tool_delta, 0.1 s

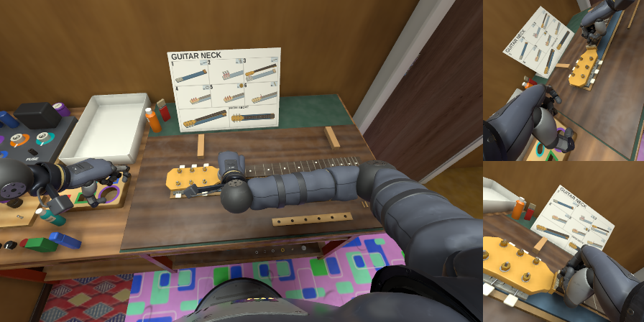R -57 556 369, -14 93 35, -5 -36 93, 0, tips 21 43 80, 17 46 124, 6 43 74, -10 40 66, -23 39 60. L -340 498 264, -1 100 0, -51 -1 -86, 37, tips 15 -11 113, 15 -82 113, 7 -44 74, -10 -40 66, -22 -39 60. Base. Head -9 54. Camera 1492, 0 81 59, 100 0 0

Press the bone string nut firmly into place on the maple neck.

R497490514504499499500t500500500i503487494m500500500r500500501l500500500 L499499501500500500499t499500500i499500500m500500499r500500499l500500500 B500500500
